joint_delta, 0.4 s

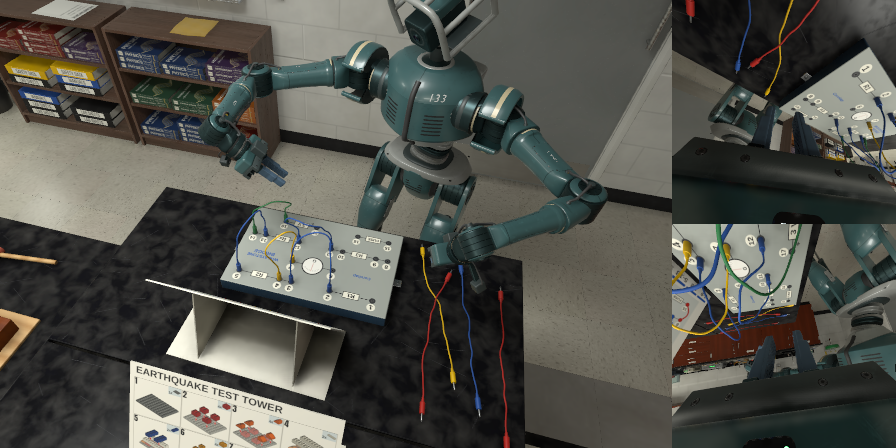R joints 89 46 -83 72 -43 96 92, 481 -189 1077, -36 67 -65, -88 -48 -1, 26. L joints 88 58 -87 90 -61 97 -100, 423 266 1007, -35 -37 -86, 72 -69 0, 26. Torso joints 408. Base. Camera 1158 446 1883, -57 -38 -73, -58 82 2

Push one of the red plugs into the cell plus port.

L404411463415465596210500 B500500500
